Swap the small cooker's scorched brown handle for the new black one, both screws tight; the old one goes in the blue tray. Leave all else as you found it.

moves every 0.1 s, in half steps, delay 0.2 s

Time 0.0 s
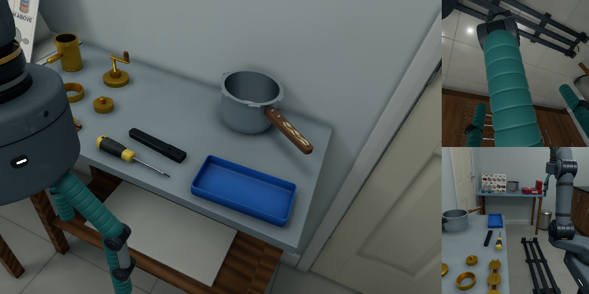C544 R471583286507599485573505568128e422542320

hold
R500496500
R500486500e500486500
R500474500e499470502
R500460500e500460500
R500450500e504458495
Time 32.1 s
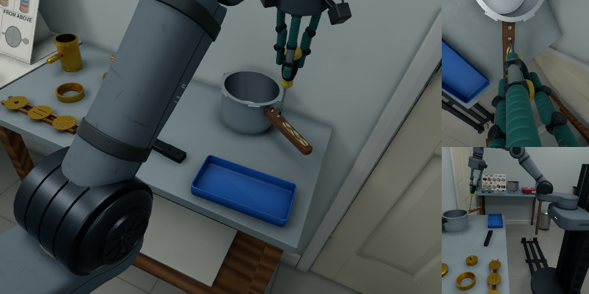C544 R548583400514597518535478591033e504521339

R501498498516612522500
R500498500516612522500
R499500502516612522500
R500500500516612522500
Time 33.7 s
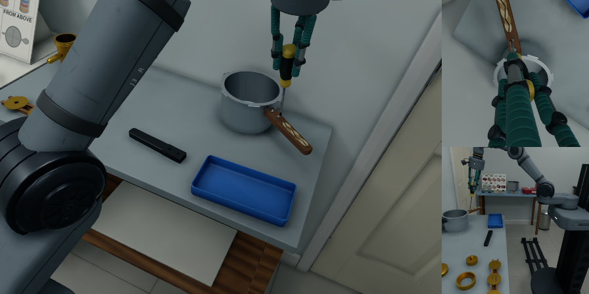C544 R548583400515597518440523423033e496523346

R500500500516612522500
R500500500514612521500
R498500499514612521500
R500500500515610519500
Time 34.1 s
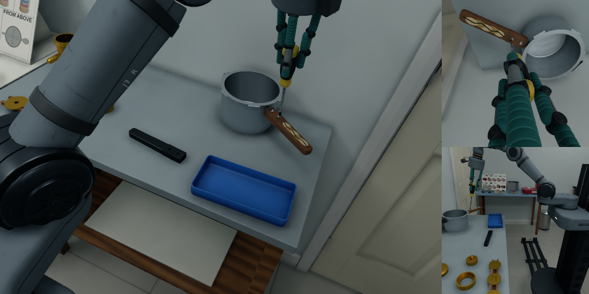C544 R548583400514597518401515497033e495525347

R500500500515604519500
R498506499509566514500
R499512497503516504500
R501510498493456492500
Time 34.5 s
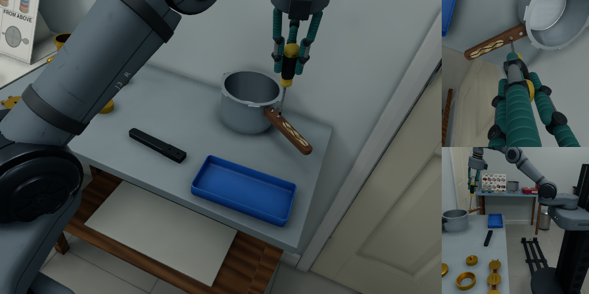C544 R548583400514597518430497571033e495528349

R499506497486412484500
R499506497481392479500
R502506496482388477500
R501506498482388477500
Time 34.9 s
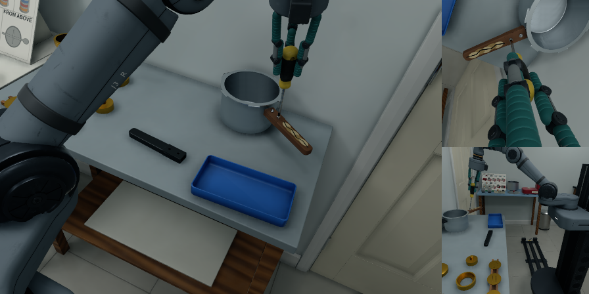C544 R547584400514597519415502553032e494527348

R503506499482388477500e504494497
R503506499481388479500
R503504499482388477500
R503504499482388477500
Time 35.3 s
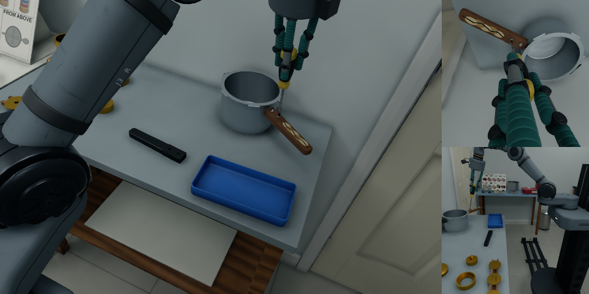C544 R547584400515597519406519472032e494524347

R502504501482386477500
R502504501481388479500
R500504500483388480500
R501504498483388480500
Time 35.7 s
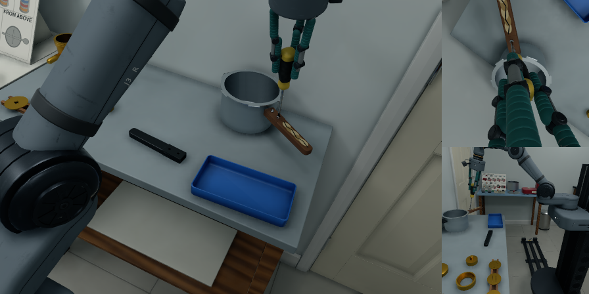C544 R547584400515597519462523410032e495522345

R499504497483388480500
R498504499481390479500
R499504497481390479500
R499504497481388479500
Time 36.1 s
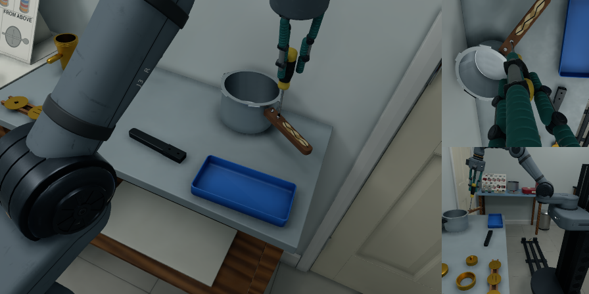C544 R548584400515597520545512411032e497520343

R502504496481388479500
R502504496482388477500
R501504498482388477500
R501504498481390475500
